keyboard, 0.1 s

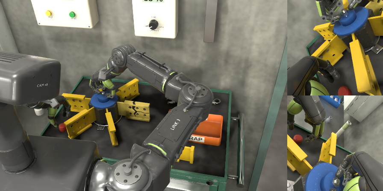R -189 697 903, 0 100 1, -86 0 51, 12, tips 18 28 107, 17 66 108, 7 44 67, -10 40 59, -22 40 53. L -349 745 835, 0 100 1, -41 1 -91, 42, tips 15 -18 124, 24 -76 125, 6 -75 125, -10 -40 66, -22 -39 59. Base. Camera 1762, -4 62 79, 100 6 0

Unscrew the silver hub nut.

R> a1 e9 middle 0 0 3 little 0 0 2 L> x1
